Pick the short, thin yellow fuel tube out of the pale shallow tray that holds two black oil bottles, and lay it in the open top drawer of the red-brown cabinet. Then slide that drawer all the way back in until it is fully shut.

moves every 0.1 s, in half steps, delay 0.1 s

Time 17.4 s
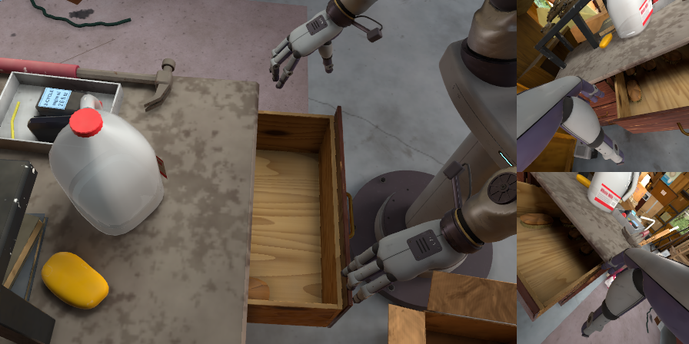C560 R532699433500600500405499468106t516488636i528615637m505616638r482616634 L559683312500600500594500533106t517512636i528385637m505384638r482384634

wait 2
Rr501490502
Rr504459498
Rr506431479
Rr505432459
Rr503459464
Rr501483474
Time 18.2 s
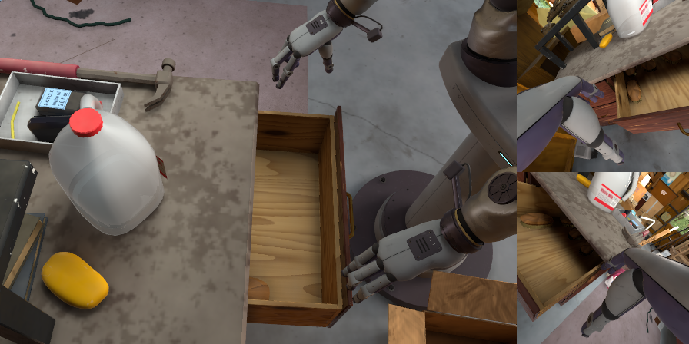C560 R532699433500600500405500468106t516488636i528615637m506616638r488549617 L559683312500600500594500533106t517512636i528385637m506384638r482384634

Rr500494487
hold
R499492499496500499500t500506501i499494501m500494500
R495480493489500498500t500511501i499489501m500488500
R491462489480496495500t500512501i499488500m500488500
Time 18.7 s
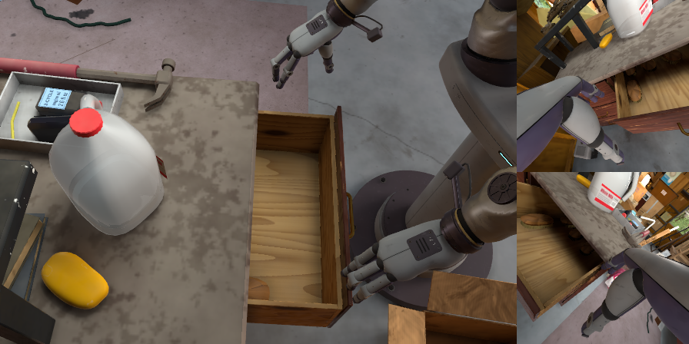C560 R532699432500600499405500468106t517489636i528613638m506615638r489531589 L559683312500600500594500533106t517512636i528385637m506384638r482384634

R486446485473494494500t500512500i499490499m500488500
R481442485471490496500t500511500i499490500m500488500
R478452488478488494500t500511500i499488500m500488500
R474458490484486494500t500512500i499488500m500488500
R468460490488484495500t500511500i499489500m500488500
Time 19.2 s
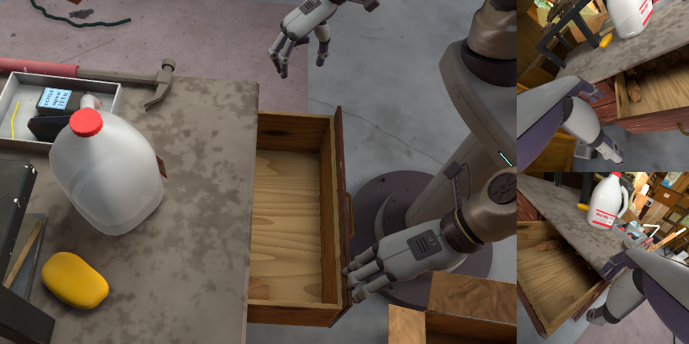C560 R528685428506597476408496461067t517509637i526593638m505593638r489531589 L559683312500600500594500533106t517512636i528385637m505384638r482384634

R446466497494484495500t500510500i499488500m500488500
R424474504503488494500t500509500i499488500m500488500
R409484512511496494500t500509500i499488500m500489500
R406490515514506496500t500510500i499494500m500495500
R400492513516514501500t500500499i500498500
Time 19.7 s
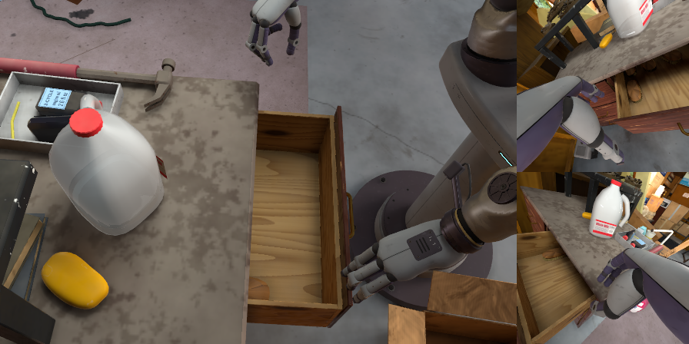C560 R513678429514596477412501452036t517523637i525576638m505576638r489531589 L559683312500600500594500533106t517512636i528385637m506384638r482384634

R401492508514518505500t501510498i499493499m500493498r500499497
R398492503515522508500t500502500i500499500m500498500r500500499
R398490497515522511500t500506499i500497499m500497499r500500499
R397490486514522515500t501514497i500494498m500494498r500499496
R400490480511522518500t500500501i500502500m500502500r500500501
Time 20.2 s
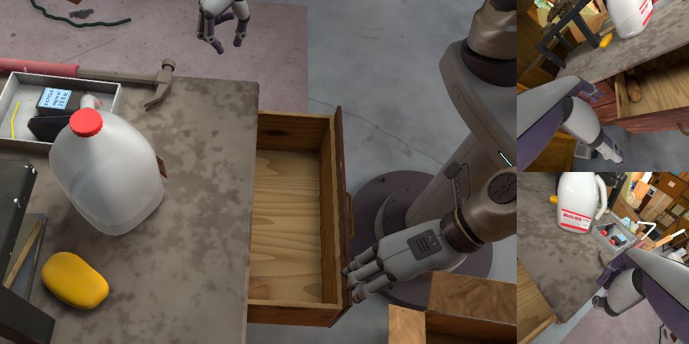C560 R483675432508599490405504469022t517532636i524570637m506570637r489531587 L559683312500600500594500533106t517512636i528385637m506384638r482384634

R405492471508522521500m500503501
R404494463508522524500t499492502
R411498453506518527500
R415502445504516528500
R423508439503516530500
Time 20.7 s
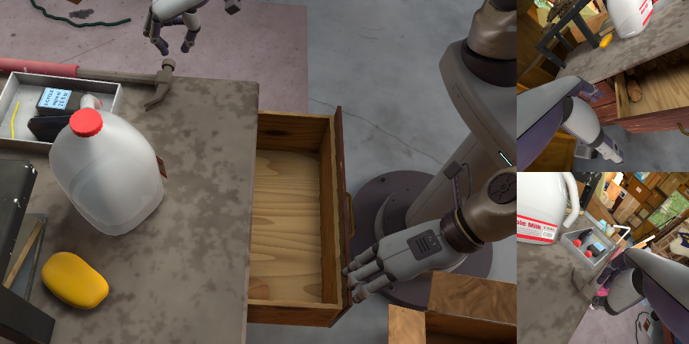C560 R457674423487599498401487488025t517531637i524572638m506572638r489531588 L559683312500600500594500533106t517512636i528385637m506384638r482384634

R427514432502514534500
R435518429501512535500
R446522428499510534500
R461522436497506530500
R471522442496504529500
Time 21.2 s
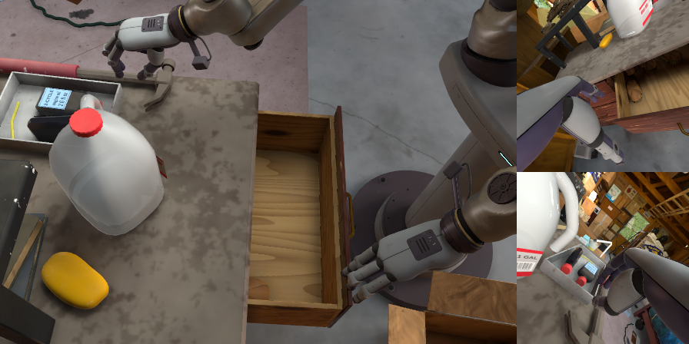C560 R439677407460591504408460500025t517531637i524572638m506572638r489531588 L559683312500600500594500533106t517512636i528385637m506384638r482384634

R480518453497502524500
R486518458497500519500
R493512469495498514500
R496508478496498510500
R498504490
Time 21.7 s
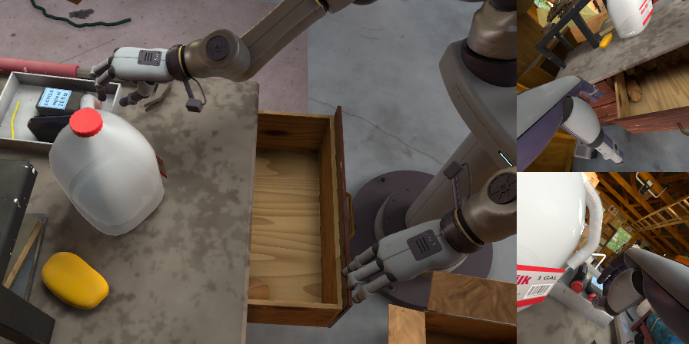C560 R434680396444583502417444503025t517531637i524572638m505572638r489531588 L559683312500600500594500533106t517512636i528385637m505384638r482384634

R500502494500500503500
hold
hold
R497518500
R493536499
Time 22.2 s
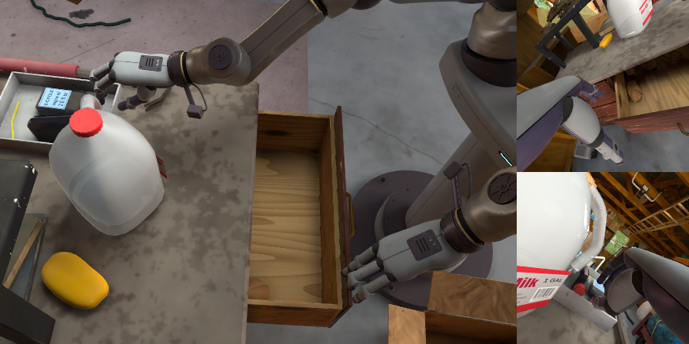C560 R434681395442582502418442503025t517531637i524572638m505572638r489531588 L559683312500600500594500533106t517512636i528385637m505384638r482384634

R493544499
R494544500
R494540500
R497534500
R500524500
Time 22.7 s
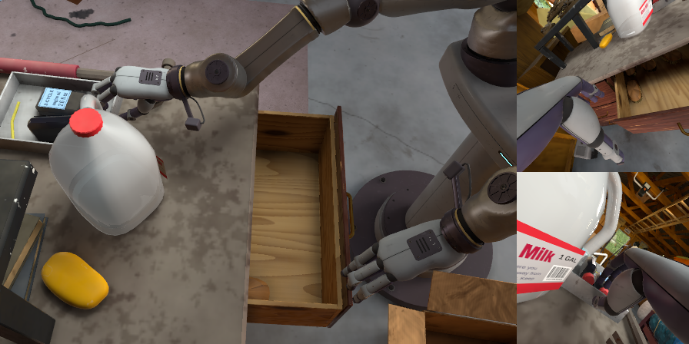C560 R432691395443582502418443503025t517531637i524572638m506572638r489531588 L559683312500600500594500533106t517512636i528385637m505384638r482384634

R500518500
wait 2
R500500500i500499500
hold
Rt500503500i500497500m500498500
Rt500505500i500499500m500495500
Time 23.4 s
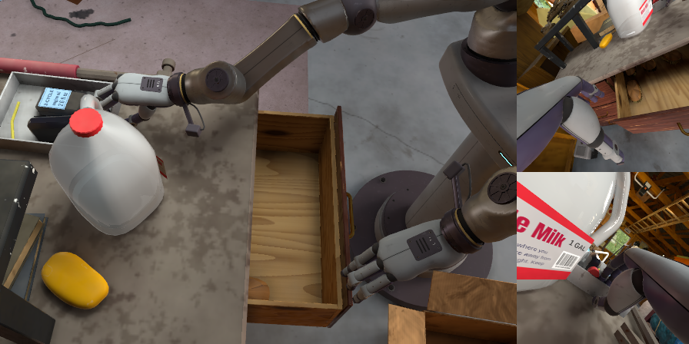C560 R432695395442582502418442503025t517531637i524573638m506572638r489531588 L559683312500600500594500533106t517512636i528385637m506384638r482384634

Rt500505500i500501500
Rt500505500i500501500m500498500
Rt500504500m500502500
Rt500504500
Rt500504500m500501500
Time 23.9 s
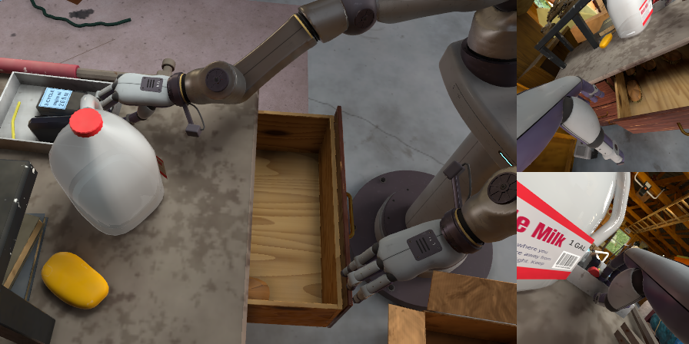C560 R432695395443582502418442503017t517539637i524573638m505570638r489531588 L559683312500600500594500533106t517512636i528385637m506384638r482384634

Rt500504500
Rt500504500
Rt500504500
Rt499504500
Ri500499500
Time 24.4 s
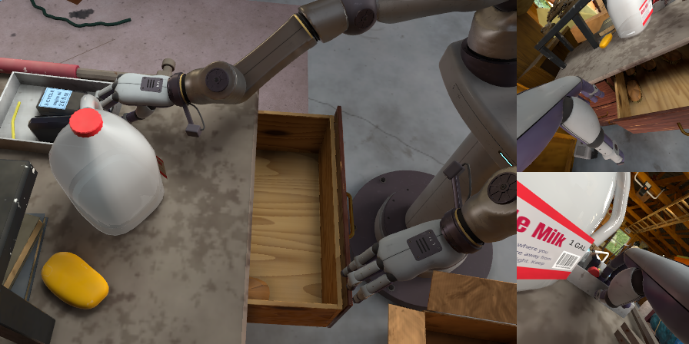C560 R432695395442582502418442503011t517544637i524573638m506570638r489531588 L559683312500600500594500533106t517512636i528385637m505384638r482384634

Rt500506498i500495499m500496499r500500499
Rt500501500i500497500m500497500r500500501
Rt500501500i500495500m500495500
Rt501504498i500497499m500497499r500500499
Rt502515493i499492497m500493496r500499495
Rt503524489i499488496m500489494
R500498500t503523489i499488496m500489494r500499495
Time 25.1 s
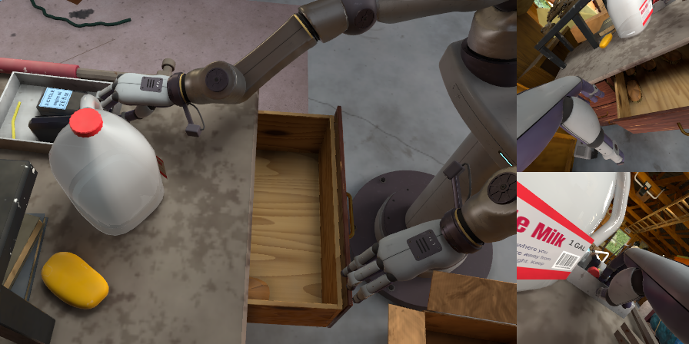C560 R432695395443582502418443503002t517550635i524569637m506566637r489530585 L559683312500600500594500533106t517512636i528385637m505384638r482384634

R500490503r500499495
R500478506m500489494r500499495
R502462510r500499495
R504452514500500503500t502521490r500499495
R507450519500500508500i499488496r500499495
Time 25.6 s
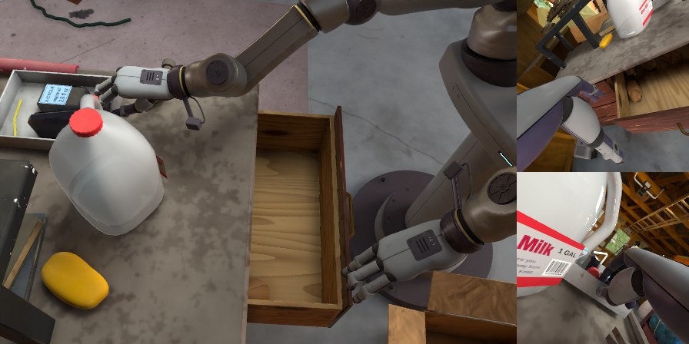C560 R433689397442582502418442503002t517550635i524570638m505567637r489528577 L559683312500600500594500533106t517512636i528385637m505384638r482384634

R507456522499500510500r500500495
R507464522500500508500r500500495
R505472518502500507500
R503484508
R501492501
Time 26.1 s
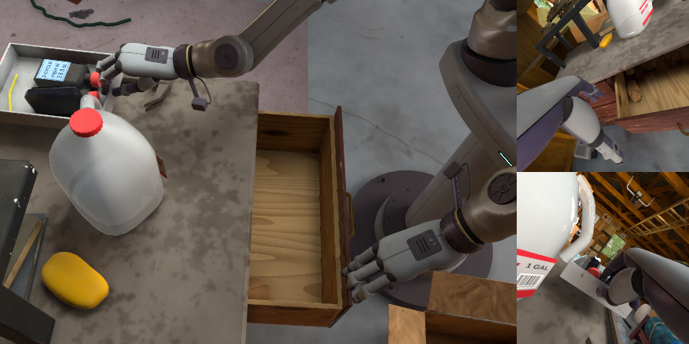C560 R434681402438578503422438503002t517550635i524569638m506567637r489528571 L559683312500600500594500533106t517512636i528385637m505384638r482384634

R500498500499500501500
hold
R500498500500500503500
hold
hold
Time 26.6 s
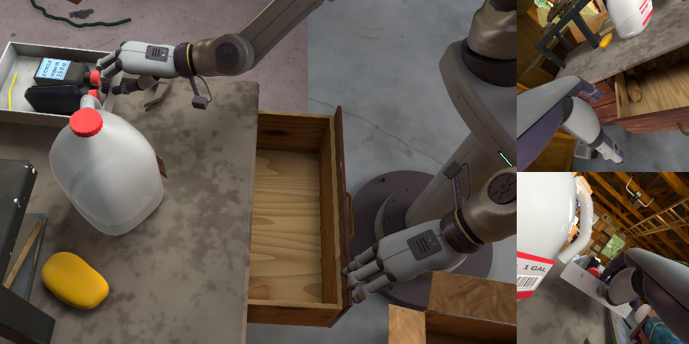C560 R435680402438578502422438503002t517550635i524569638m506567637r489528571 L559683312500600500594500533106t517512636i528385637m506384638r482384634

hold
R500498500500500503500
R509496502
R526492510
R549488514t502520491i499487495m500488494
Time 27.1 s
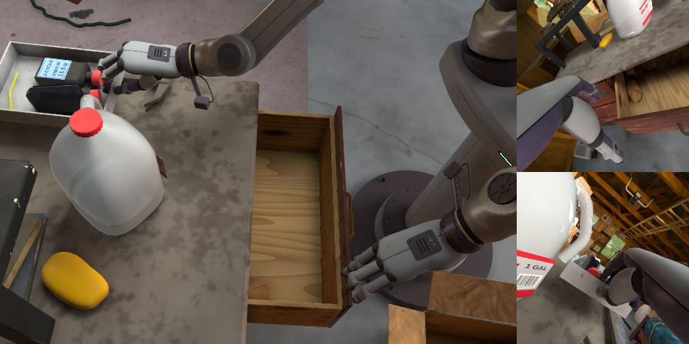C560 R436680402437578502422437503002t517550635i524569638m506567637r489528571 L559683312500600500594500533106t517512636i528385637m506384638r482384634

R570486515
R586490509
R594494503
R595498499
R596498497
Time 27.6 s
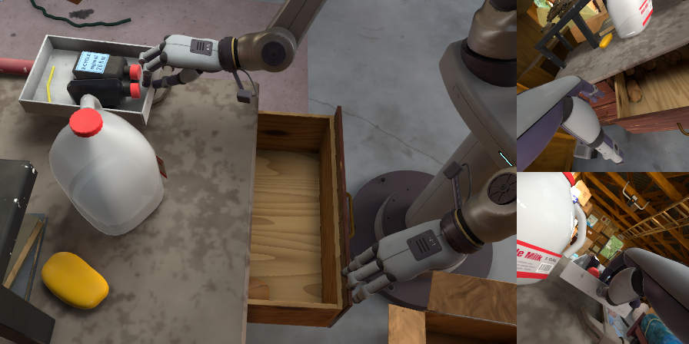C560 R457678405437577502423437503002t517550635i524569637m505567637r489528571 L559683312500600500594500533106t517512636i528385637m505384638r482384634

R596500497501500499500
R595500496
R595500496
R596500497500500500500
R596500497
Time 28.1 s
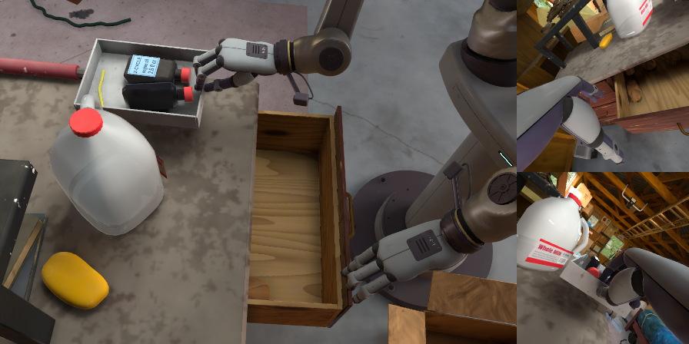C560 R485678403437578501422437502001t517550635i524569637m505567637r489528571 L559683312500600500594500533106t517512636i528385637m505384638r482384634

R595500496501500499500
R596500497
R593500498500500500500
R592508493
R584522490501500499500
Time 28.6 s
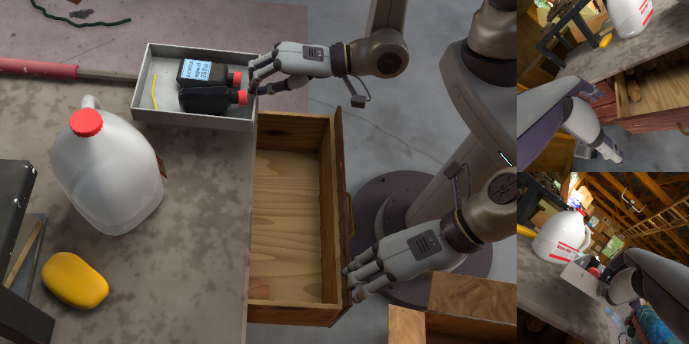C560 R509678402438578501422438502001t516550635i524569637m506566637r489528571 L559683312500600500594500533106t517512636i528385637m505384638r482384634

R569538486501500496500
R546552485501500496500
R525556487501500496500
R511550494501500496500
R503540497501500496500
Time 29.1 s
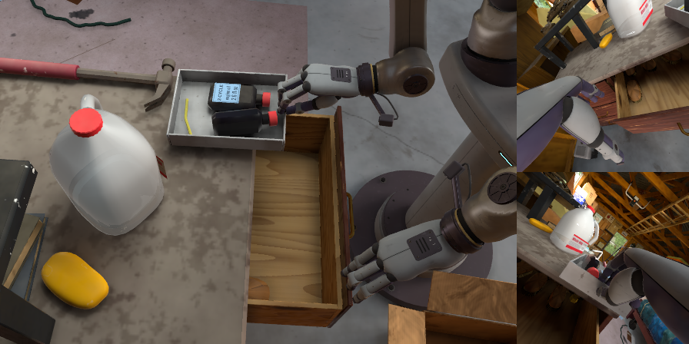C560 R522690399442581501419442502001t516550635i524569637m505567637r489528571 L559683312500600500594500533106t517512636i528385637m506384638r482384634

R501528499501500496500
R501516499
R500506500
hold
hold
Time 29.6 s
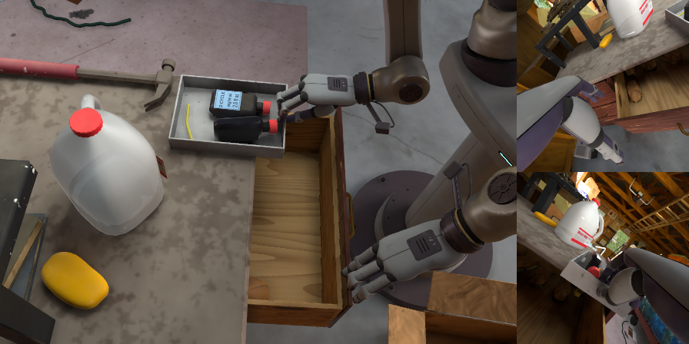C560 R522696399444583501417444501001t517550635i524568637m506566637r489528571 L559683312500600500594500533106t517512636i528385637m505384638r482384634

hold
R500500500500500500500t501510496i500494498m500494497
Rt500501500i500501500m500501500
Rt500499500
Rt500499500i500501500m500501500
Rt500498500i500501500m500502500
Rt500498500i500502500m500502500
Rt500485500i501509500m500508500r500500507
Rt500482500m500506500r500501510
Rt500486501i501506501m500503500r500501510
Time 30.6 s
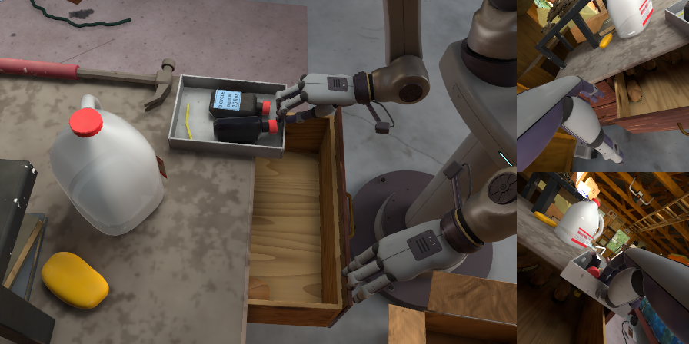C560 R522696399444583501417444501012t517544636i524574637m505571638r489528572 L559683312500600500594500533106t517512636i528385637m505384638r482384634

Rm500498500r500502510
R500490500m500498500r500502508
R500476500
R497456500500500497500
R491436498500502494500i500499500r500500501
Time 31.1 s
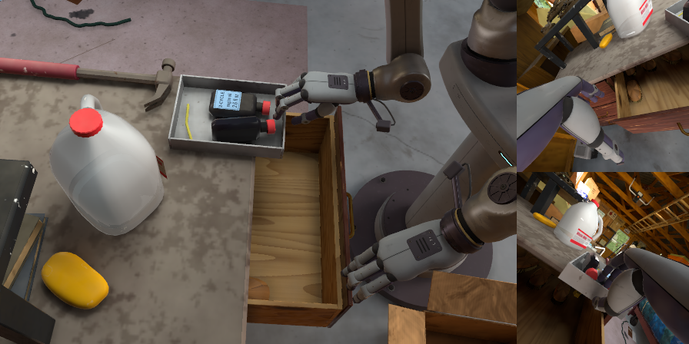C560 R522692399444583501417444501030t516530637i525579638m506573638r489530587 L559683312500600500594500533106t517512636i528385637m506384638r482384634

R479426497499504486500i500498500
R463424496500506476500i500496500
R446436495500506467500i500496500
R429456493498504466500i500496500
R419482495498502472500
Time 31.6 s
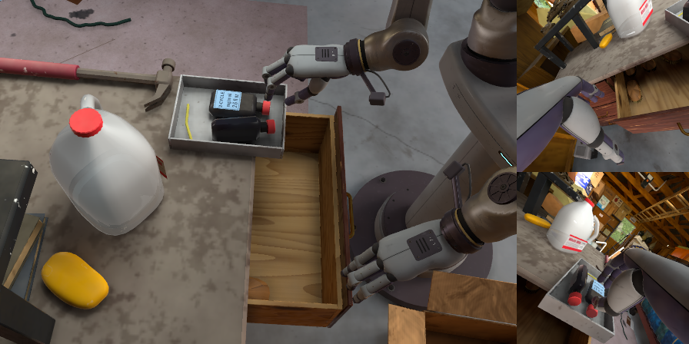C560 R515676398459591503409459505028t516530637i525576638m505573638r489530588 L559683312500600500594500533106t517512636i528385637m505384638r482384634

R412498496499500475500
R413508498499498477500
R419512500498498482500
R426514501499498486500
R439514505499500489500
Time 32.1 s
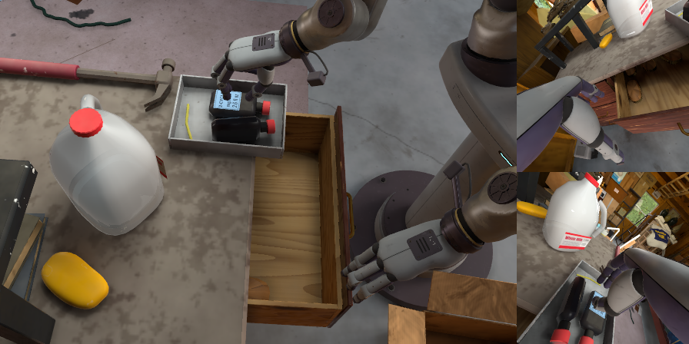C560 R491675397484599500401484505027t516530637i524573638m505573638r489530588 L559683312500600500594500533106t517512636i528385637m505384638r482384634

R452514505500500492500
R465512506501500496500
R478508504
R490504502500502500500
hold
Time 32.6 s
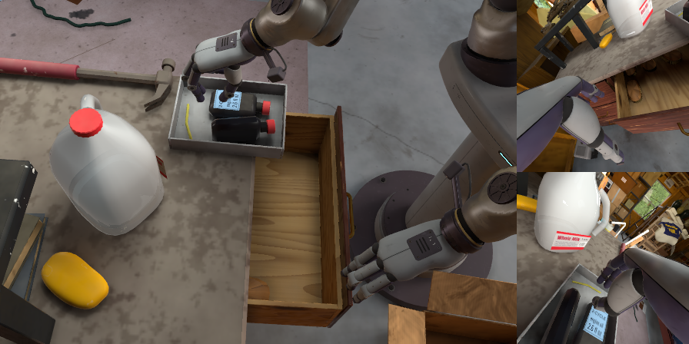C560 R482677398489599500401489505027t516530637i524573638m505573638r489530588 L559683312500600500594500533106t517512636i528385637m506384638r482384634

hold
hold
Rt500498500i500502500
Rt500490502i501512502m500491496
Rt500475502i503525502m500482489
Rt500467500i503534500m500470473
